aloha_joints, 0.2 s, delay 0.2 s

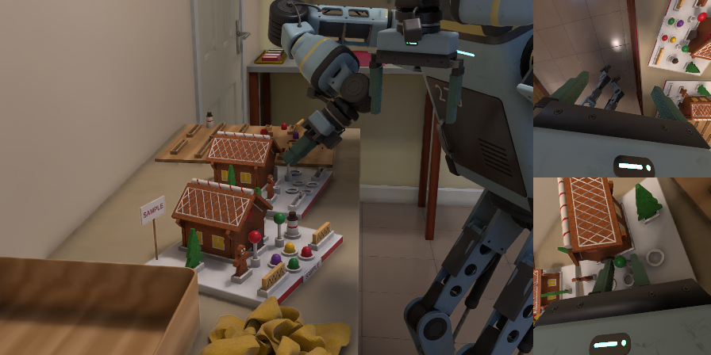R joints 121 25 -118 133 -138 97 164, 448 -136 67, 69 -22 -69, -61 -70 -38, 30. L joints 148 58 -101 118 -65 98 -81, 401 271 265, 0 0 -100, 64 -77 0, 110. Torso joints 434. Base. Camera 920 1105 501, -30 -89 -34, -95 32 -1
[2.581, 1.015, -1.755, 2.055, -1.143, 1.712, -1.406, 1.00, 2.118, 0.430, -2.057, 2.318, -2.405, 1.696, 2.856, 0.27, 0.434, 0.000, 0.000, 0.000]

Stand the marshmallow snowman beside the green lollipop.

[2.577, 1.014, -1.757, 2.056, -1.145, 1.709, -1.406, 1.00, 2.167, 0.429, -1.999, 2.367, -2.303, 1.736, 2.863, 0.27, 0.435, 0.000, 0.000, 0.000]
